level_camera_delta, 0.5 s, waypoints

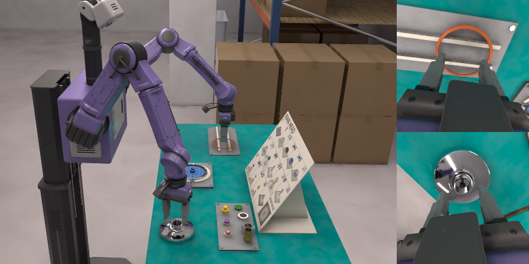R -55 872 1246, 0 100 0, 92 0 -38, 54. L 132 883 1889, 0 100 0, -4 0 -100, 60. Base. Camera 937, 1 42 91, 100 -2 0

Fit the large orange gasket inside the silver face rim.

R500500500 L502516498500501500500
